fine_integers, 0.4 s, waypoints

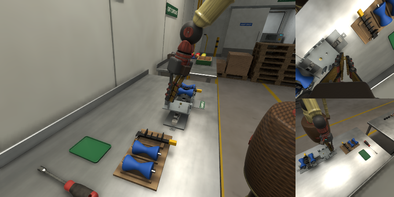R 524 216 131, 16 12 -98, 23 96 15, 6. Base. Camera 156 702 411, 65 -62 -44, -68 -74 3
52445,21552,13084,3677,29617,2036,607,0,0,0

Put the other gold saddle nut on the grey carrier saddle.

51110,14940,10853,120,31372,232,0,-8,-1,1
